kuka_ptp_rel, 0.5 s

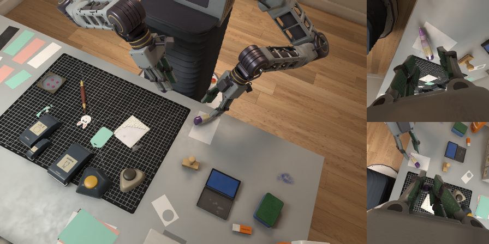R joints 67 11 -52 95 77 -93 161, 521 135 257, -1 51 -86, 100 2 0, 20. L joints -17 53 13 140 63 -85 -4, 418 283 92, 34 -29 -89, 63 78 -2, 53. Torso joints 251. Camera 1008 352 929, -49 -14 -86, -42 90 9

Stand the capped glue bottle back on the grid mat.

R: GRIP(0.0)
L: PTP_REL {A1 0.20, A2 -0.09, A3 -3.03, A4 -1.13, A5 -2.74, A6 1.99, A7 -0.05}
L: GRIP(50.1)
